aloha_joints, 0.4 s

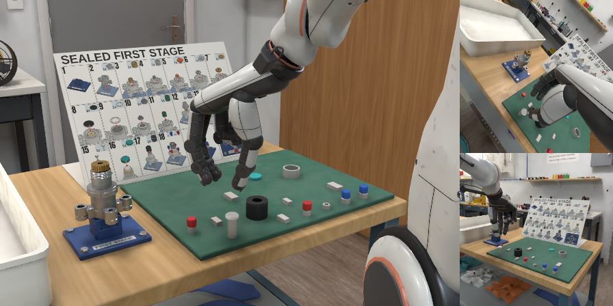R joints 28 -11 129 30 49 -86, 497 -101 117, 2 1 -100, 95 31 2, 31, tips 21 40 177, 34 93 178, 9 93 178, -14 57 94, -30 55 85. Torso joints 448. Base. Camera -97 340 406, 75 -57 -32, -61 -79 0
[0.487, -0.191, 2.249, 0.517, 0.847, -1.506, 0.23, 0.021, 0.040, 0.177, 0.034, 0.093, 0.178, 0.009, 0.093, 0.178, -0.014, 0.057, 0.094, -0.030, 0.055, 0.085, 0.448, 0.000, 0.000, 0.000]

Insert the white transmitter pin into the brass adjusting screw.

[0.530, -0.162, 2.326, 0.603, 0.750, -1.556, 0.23, 0.021, 0.040, 0.176, 0.034, 0.093, 0.178, 0.009, 0.093, 0.178, -0.014, 0.057, 0.094, -0.030, 0.056, 0.084, 0.448, 0.000, 0.000, 0.000]
